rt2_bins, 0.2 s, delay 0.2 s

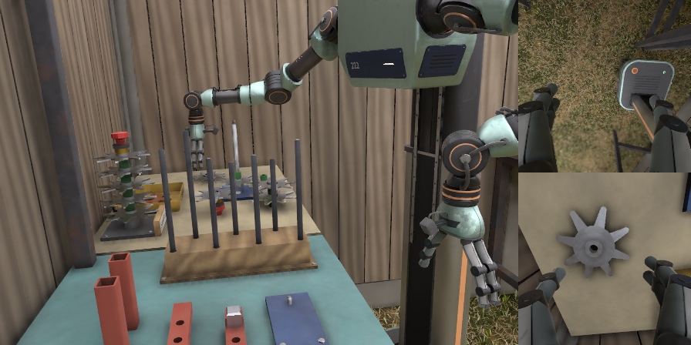R 443 -652 77, 0 -1 -100, 34 94 -1, 113, tips 0 -66 145, 12 64 146, -12 65 147. L 203 362 28, 0 0 -100, 0 -100 0, 126, tips 0 75 145, 12 -74 147, -12 -74 147. Base. Camera 755 866 422, -33 -91 -25, -93 36 -5

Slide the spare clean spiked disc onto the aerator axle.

0 124 126 122 128 129 129 25 128 128 128 128 128 128 128 128 128 128 128 128 128 128 128 0 128 128 128 128 128 128 128 128 128 128 128 128
